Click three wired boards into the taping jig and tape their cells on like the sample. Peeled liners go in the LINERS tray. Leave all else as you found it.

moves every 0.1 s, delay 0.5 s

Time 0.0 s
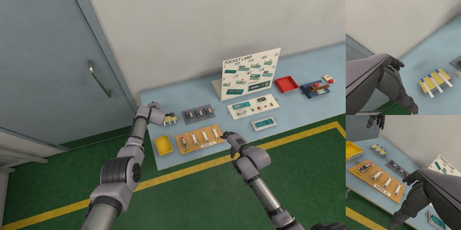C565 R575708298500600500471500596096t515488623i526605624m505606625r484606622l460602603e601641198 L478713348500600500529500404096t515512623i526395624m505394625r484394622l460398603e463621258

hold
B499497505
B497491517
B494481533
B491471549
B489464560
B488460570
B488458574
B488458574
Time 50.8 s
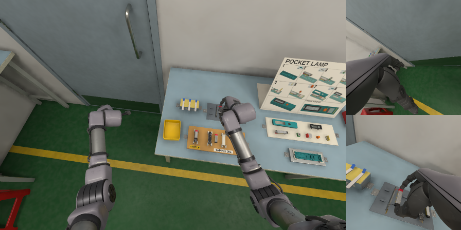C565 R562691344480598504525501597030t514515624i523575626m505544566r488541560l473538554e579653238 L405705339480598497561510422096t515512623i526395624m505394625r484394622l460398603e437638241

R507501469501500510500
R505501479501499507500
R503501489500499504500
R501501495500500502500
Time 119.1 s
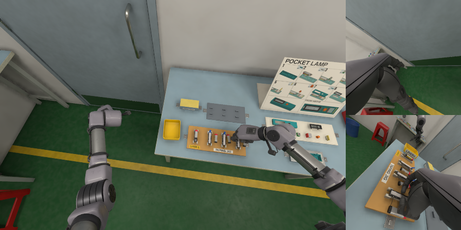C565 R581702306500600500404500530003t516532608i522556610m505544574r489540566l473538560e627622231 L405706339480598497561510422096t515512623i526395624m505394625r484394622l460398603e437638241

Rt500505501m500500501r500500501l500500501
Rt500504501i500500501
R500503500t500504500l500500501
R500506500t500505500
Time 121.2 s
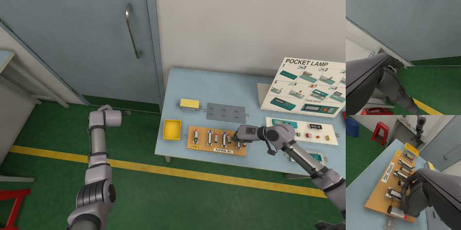C565 R581703307500600500404500530000t515540608i521549609m505544566r488541559l473538554e626623231 L405706339480598497561510422096t515512623i526395624m505394625r484394622l460398603e437638241

hold
Rt501502499i500498499m500500501r500500501
R500500500m500500502l500500501
Rm500499503r500499502l500499502
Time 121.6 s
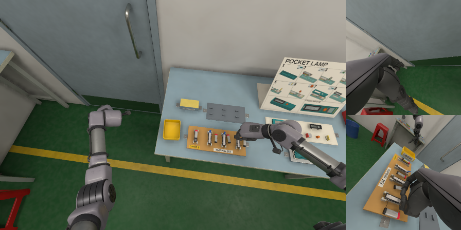C565 R581693307500600501404500530000t515540608i521549609m505545565r488542557l472539552e634610235 L405706339480598497561510422096t515512623i526395624m505394625r484394622l460398603e437638241

hold
Rt500498502i500503503
Rt499487512i501522516m500500503r500500502
Rt498467517i504543517m500500505r500499503l500500502
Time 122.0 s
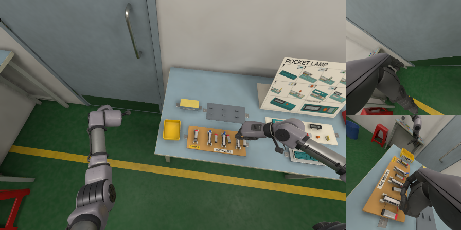C565 R581691306500600500404500530000t515540608i521549609m505545564r488542558l472539552e636605237 L405706339480598497561510422096t515512623i526395624m505394625r484394622l460398603e437638241

Rt500455513i504548510m500500506r500499505l500499504
Rm500500505r500499505l500499505
Rt501479498
Rt501491498i501505499m500500501
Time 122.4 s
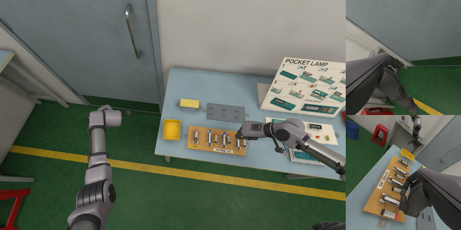C565 R581691307500600500404500530000t515538609i521551612m505544567r488541559l473539554e636604237 L405706339480598497561510422096t515512623i526395624m505394625r484394622l460398603e437638241

hold
hold
hold
B499507499
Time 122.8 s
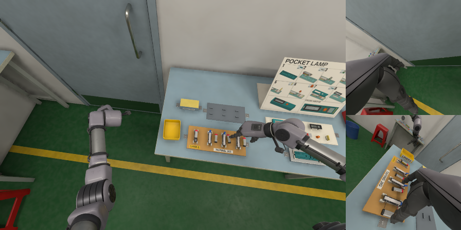C565 R581691307500600500404500530063t515494625i525601626m505543574r489540565l473538559e636604237 L405706339480598497561510422096t515512623i526395624m505394625r484394622l460398603e437638241

B496520496
B494535493
B492547491
B490557490
B489562489
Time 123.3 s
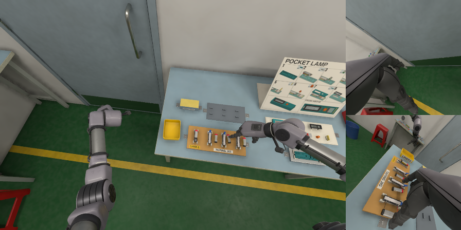C565 R581691307500600500404500530070t515488623i526603625m505543574r489540566l473538560e636604237 L405706339480598497561510422096t515512623i526395624m505394625r484394622l460398603e437638241

B489564488
B490561489
B490556490
B492546491
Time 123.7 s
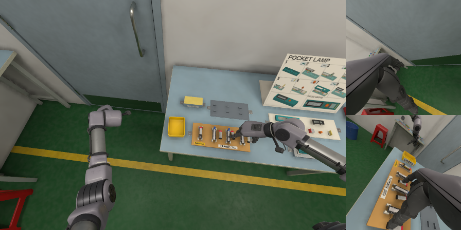C565 R588684303500600500405500532070t515488623i526603625m505543574r489540566l473538560e641598232 L413699340480598497559510420096t515512623i526395624m505394625r484394622l460398603e442632241

B494534493
R502499501 B497519496
hold
hold
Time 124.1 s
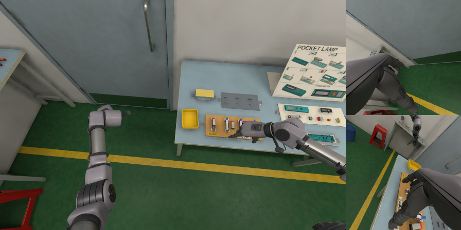C566 R585687301500600500405499532070t515488623i526603625m505543574r489540566l473538560e638601230 L409702337480598497559510420096t515512623i526395624m505394625r484394622l460398603e439635239

hold
hold
hold
hold
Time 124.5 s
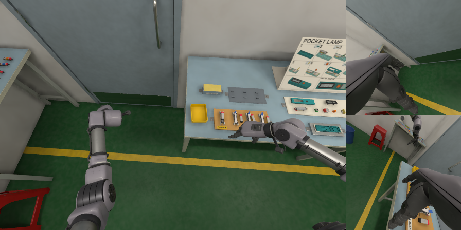C566 R588688305500600500405499530070t515488623i526603625m505543574r489540566l473538560e644602235 L412703338480598497561510421096t515512623i526395624m505394625r484394622l460398603e444635241

hold
hold
hold
hold
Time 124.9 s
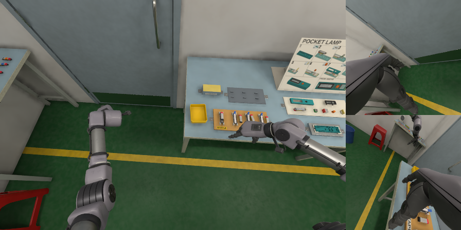C566 R589688305500600500405500530070t515488623i526603625m505543574r489540566l473538560e644602236 L413703338480598497561510421096t515512623i526395624m505394625r484394622l460398603e445635241

hold
R503500505500502499500t500506501i500499500
R507501510499505498500t500509501i500496500
R511501516499509497500t499512501i499493500
R514501521498512495500t499511500i499493499
R516501526498514494500t500511500
R517501528497516494500t500511500i499494499
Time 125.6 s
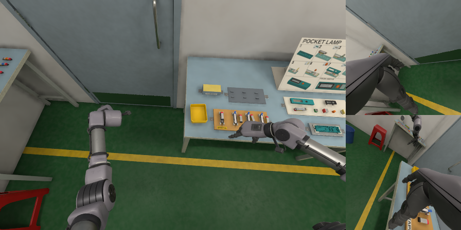C566 R589688305500600500405500530070t515488623i526603625m505543574r489540566l473538560e644602236 L413703338480598497561510421096t515512623i526395624m505394625r484394622l460398603e445635241

R517500526497518494500t500511500i499493500
R515500525497518495500t500512500i499490500
R513500523497518495500t500511500i499490500
R511500522496518495500t500509500i499489500
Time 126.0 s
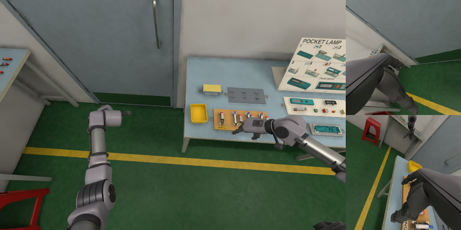C566 R593688311504600498409504540053t515500624i525594627m505543574r489540566l473538560e642606236 L413703338480598497561510421096t515512623i526395624m505394625r484394622l460398603e445635241

R509500520496518496500t500507500i499489500
R507501519496518496500t500507500i499489500
R505501518496519496500t500501500i499495500
R502500517496518496500t500503499i499494499m500500499r500500499l500500499
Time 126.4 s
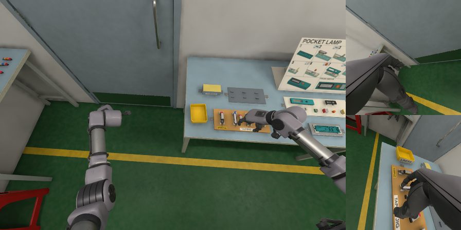C566 R600688322511599492422513561036t515513624i524585626m505543574r489540566l473538560e636615238 L413703338480598497561510421096t515512623i526395624m505394625r484394622l460398603e445635241

R501500516496518497500t500499500i500498500m500501500r500500501l500500501
R500500516496518497500t500503500i500496500m500501500r500500501l500500501
R498500515496518497500m500500501r500500501l500500501
R495500515496518497500t500502500m500499500l500500499
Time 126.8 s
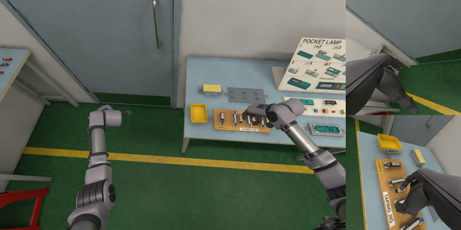C566 R604688330513598483441521578019t515524624i523571626m505543574r489540566l473538560e628624242 L413703338480598497561510421096t515512623i526395624m505394625r484394622l460398603e445635241

R493500514496518497500t500506499i499493498m500499498r500500497l500500498
R491500513496518497500t500501500i500499500m500500499r500500499l500500499
R489500514496519497500t500503499i500497499
R487500514496518497500t500499501i500504501m500500501r500500501l500500501
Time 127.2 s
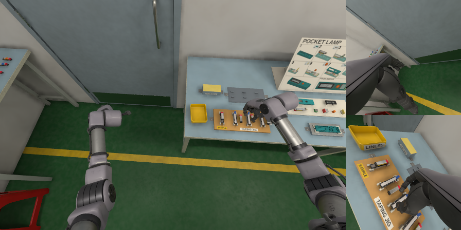C566 R605688337511596474464529589015t515525624i522566626m505544574r489540566l473538560e618631248 L413703338480598497561510421096t515512623i526395624m505394625r484394622l460398603e445635241

R486499513496518497500r500500501
R485498512497517497500
R486499510497515497500
R488503508498511498500
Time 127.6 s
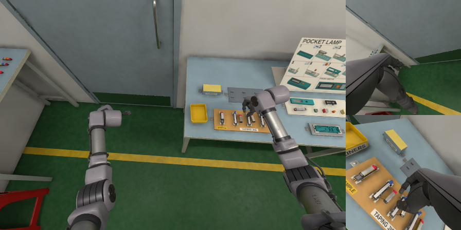C566 R602688342507594466489535593007t515530624i522561625m505543573r489540565l473538559e607636255 L413703338480598497561510421096t515512623i526395624m505394625r484394622l460398603e445635241

R493508505499506499500
R497510502499503499500
R500507500
R500503500
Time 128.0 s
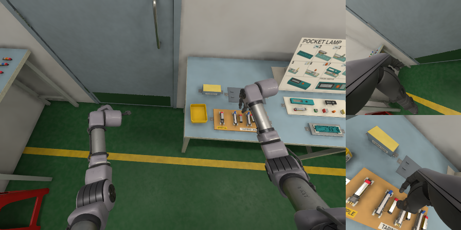C566 R596688347500592460515540591010t515529625i522565626m505543574r489540566l473538560e594638263 L413703338480598497561510421096t515512623i526395624m505394625r484394622l460398603e445635241

hold
hold
hold
R499504498
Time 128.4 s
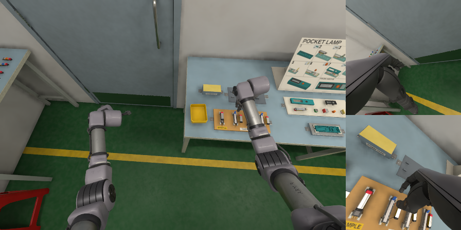C566 R593690350498590458525542587010t515529625i522565626m505543574r489540566l473538560e588638267 L413703338480598497561510421096t515512623i526395624m505394625r484394622l460398603e445635241

R498507496
R498510494
R499509494501500500500
R500508496
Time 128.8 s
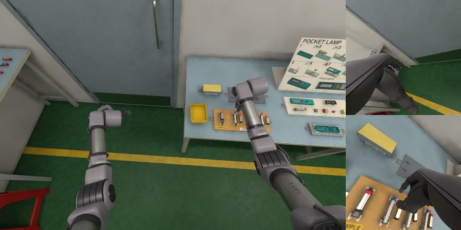C566 R593691350498591458526542587010t515529625i522565626m505543574r489540566l473538560e587638267 L413703338480598497561510421096t515512623i526395624m505394625r484394622l460398603e445635241

R500506497
R500504499
hold
hold
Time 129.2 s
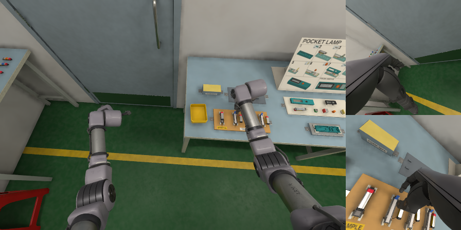C566 R592694348498591458526542587010t515529625i522565626m505543574r489540566l473538560e587639266 L413703338480598497561510421096t515512623i526395624m505394625r484394622l460398603e445635241

Rt500503500i500498500
Rt500506500i499495500
Rt500506500
Rt500506500i499495500
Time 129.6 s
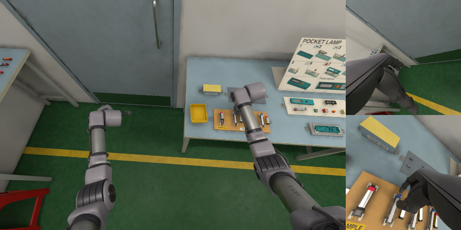C566 R592696347498591458526541588010t515529625i522565626m505543574r489540566l473538560e587640264 L413703338480598497561510421096t515512623i526395624m505394625r484394622l460398603e445635241

Rt500505500i499495500
Rt500505500i499495500
Rt500505500i499494500
Rt500505500i499494500
Rt500503499i500496499
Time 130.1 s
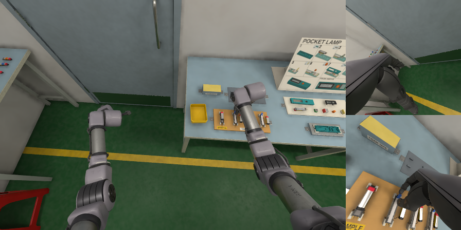C566 R592696347498591458526541588003t515534625i522560626m505543574r489540566l473538560e587640264 L413703338480598497561510421096t515512623i526395624m505394625r484394622l460398603e445635241

Rt501507498i500493497m500500499r500500499l500500499
Rt501511496i499489495m500500497r500500497l500500497
Rt502515495i499491495
Rm500500497r500500497
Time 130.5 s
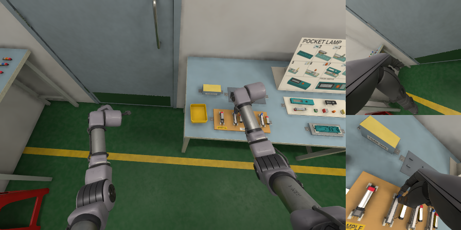C566 R592696347498591458526541588000t515540625i521554626m505543574r489540566l473538560e587640264 L413703338480598497561510421096t515512623i526395624m505394625r484394622l460398603e445635241

R500500499m500500497r500500497l500500498
R500497498t503511496i499491496m500500497l500500498
R500493496i499489496m500500497r500500497l500500498
R499489495t503509497m500500497r500501497l500500498
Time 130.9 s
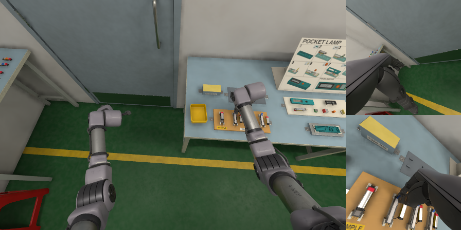C566 R592696347498591458526541588000t514540625i521550625m505543572r489540564l473538558e587640264 L413703338480598497561510421096t515512623i526395624m505394625r484394622l460398603e445635241

R499486495
R499479495i499489495m500500497r500501497l500501498
R497475495
R489476498501500502500
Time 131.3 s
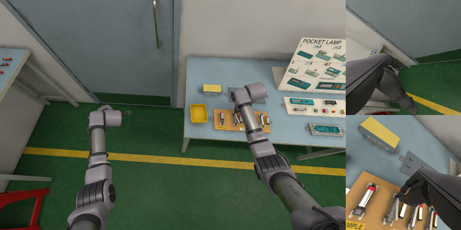C566 R592695346498591458526541588000t514544624i521552625m505543568r489540561l473538555e588640264 L413703338480598497561510421096t515512623i526395624m505394625r484394622l460398603e445635241

R477480501502500503500t504510496i499490496m500501498r500501499l500501499
R463489504503500504500
R454497507504500504500
R448501509505500505500r500501500l500501499
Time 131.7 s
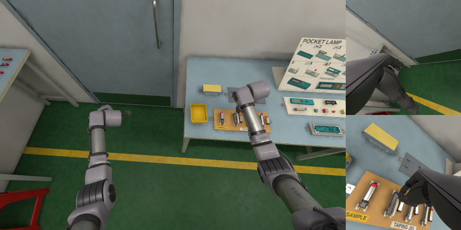C566 R592688344498591459526540588000t513544624i521551625m505543565r488541557l473538553e590641262 L413703338480598497561510421096t515512623i526395624m505394625r484394622l460398603e445635241

R447501509506501505500
R448501509506501506500
R450502509506500506500
R453504508505500505500
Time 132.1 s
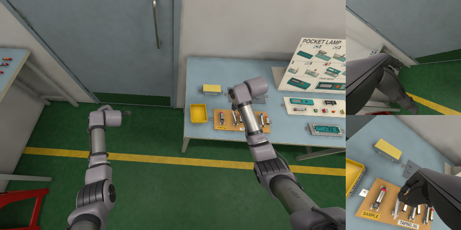C566 R581682345494592462524538589000t514544624i521551625m505544563r488542556l472539552e587642261 L413703338480598497561510421096t515512623i526395624m505394625r484394622l460398603e445635241

R458507507504501504500
R467513505503501502500
R475517503502500501500
R485516501
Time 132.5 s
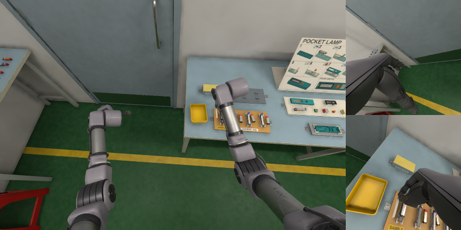C566 R559682349487594469522533592000t514544624i521551625m505544563r488543556l472540551e571645261 L413703338480598497561510421096t515512623i526395624m505394625r484394622l460398603e445635241

R492512501
R497507501
hold
R500501500
